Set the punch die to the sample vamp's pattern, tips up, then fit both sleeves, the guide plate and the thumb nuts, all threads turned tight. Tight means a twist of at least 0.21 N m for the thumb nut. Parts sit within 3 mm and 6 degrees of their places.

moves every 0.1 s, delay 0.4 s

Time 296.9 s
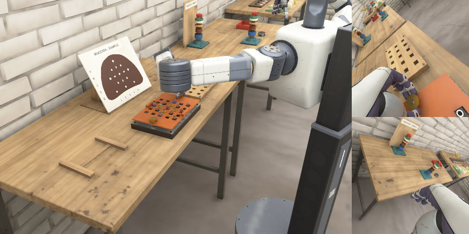C529 R630603685500600500477500597096t515488623i521606624m504606625r487607622l472604602e708593675 L506669597500600500445499417022t516473624i524435625m506436625r490457556l478458551e499606499

L501500500500566501500t500483495i499508498m500508497e498491556
L500500500499565501500t501481494
L500500500499565501500e503493545
L500500500499565501500e504492536
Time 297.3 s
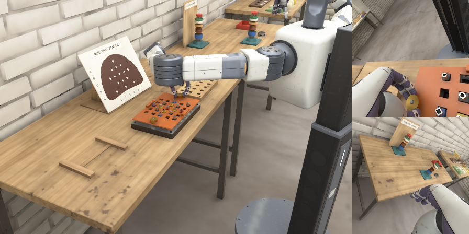C529 R630602685500600500477500597096t515488623i521606624m504606625r487607622l472604602e708593675 L507669597500600500401501483022t515473624i523436625m506436625r490457556l478458551e495608518

L500500499500561501500t500482494e505482529
L500500499500554501500e506473523
L500500499500542501500e505476515
L500499500500524501500
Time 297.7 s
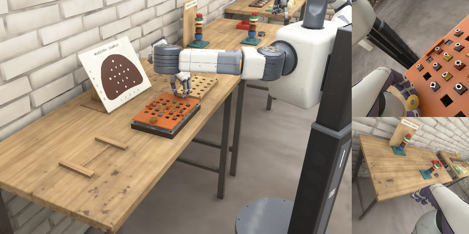C529 R630603685500600500477500597096t515488623i521606624m504606625r487607622l472604602e708593675 L507669597501600500423500564022t516473624i524436625m506436625r490457556l478458551e494606537

L500500499500510501500
hold
hold
L500500500500499501500t499484495m500507497
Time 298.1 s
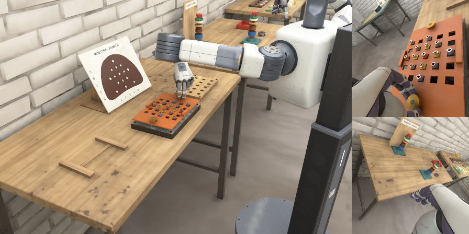C529 R630603685500600500477500597096t515488623i521606624m504606625r487607622l472604602e708593675 L507669597501600500484500599022t516473624i524435625m506436625r490457556l478458551e496598546

L500500499500496501500t499493498i499504499m500503499
L500500499501487501500t500501500i500499500m500499500
L500500499501475501500t500503500i500497500m500497500e499500495
L500500500501460501500t500504500i500495500m500495500
